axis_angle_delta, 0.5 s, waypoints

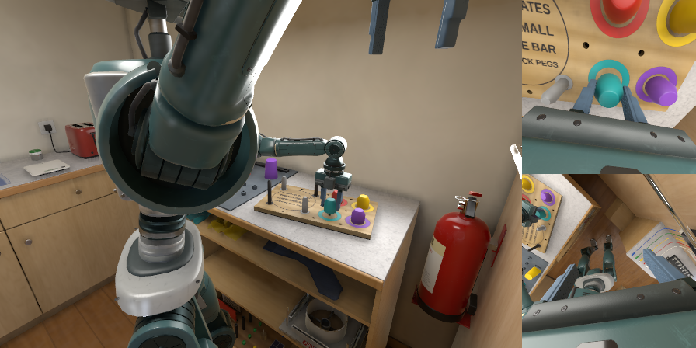R 360 -209 1374, 0 0 -100, 0 -100 0, 110. L 508 165 902, 0 0 -100, 64 -77 0, 42. Base. Camera 53 -533 1341, 26 89 -37, 96 -29 -2

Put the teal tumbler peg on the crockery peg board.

left position: 0.0 0.0 -1.1; rotation: 0.00 0.00 1.00 10.7; gripper: 3.3
